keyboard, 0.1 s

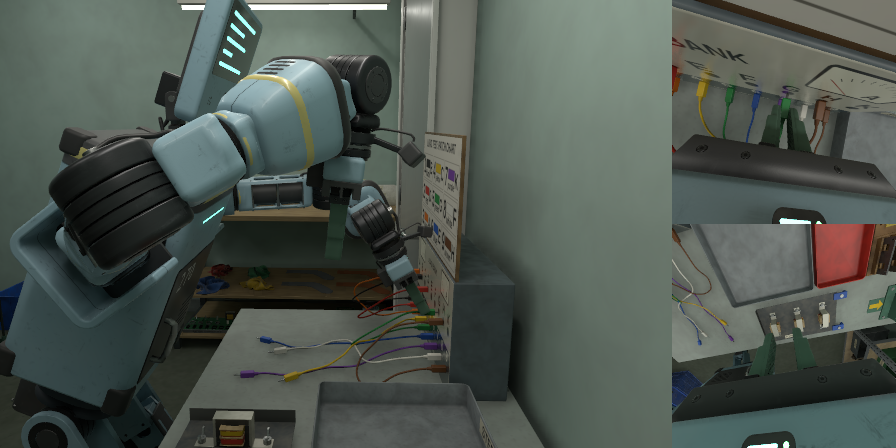R -2 158 644, -12 99 1, -1 0 -100, 25. L 181 371 994, 51 86 -3, -2 -2 -100, 11. Base. Camera 508, 0 19 98, 100 0 0

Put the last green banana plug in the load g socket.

L> x11
